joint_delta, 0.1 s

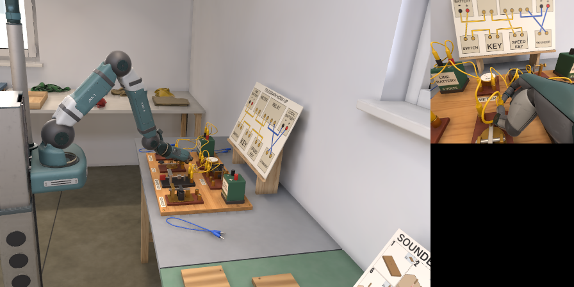R joints -11 36 127 -38 58, 600 142 66, 37 59 -72, 85 -53 0, 2, tips 16 34 107, 19 57 108, 7 45 63. Torso joints 649. Base. Camera 38 -1443 755, 39 86 -33, 92 -39 7

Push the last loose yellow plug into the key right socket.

R500518512429546498t504521487i504481486m500500500
